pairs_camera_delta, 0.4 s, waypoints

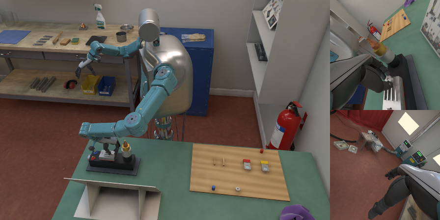R -552 -242 1930, 1 77 64, -97 17 -19, 96, tips 15 -12 123, 21 106 124, 4 106 125. L -297 236 1549, 1 77 64, -92 26 -29, 15, tips 15 -31 125, 24 -62 126, 6 -61 125. Base. Camera 1283, -1 -77 -64

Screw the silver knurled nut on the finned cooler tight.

R: position x=+0 y=+0 z=+0 rotation rx=-0.1 ry=+0.0 rz=+0.0 | L: position x=+1 y=+1 z=-1 rotation rx=-0.3 ry=+18.2 rz=+14.9 grip=-15 thumb thumb_x=+1 thumb_y=-15 thumb_z=-4 index index_x=-1 index_y=+8 index_z=-2 middle middle_x=+0 middle_y=+4 middle_z=-1 | base forward=+0 left=+0 turn_left=+0.0
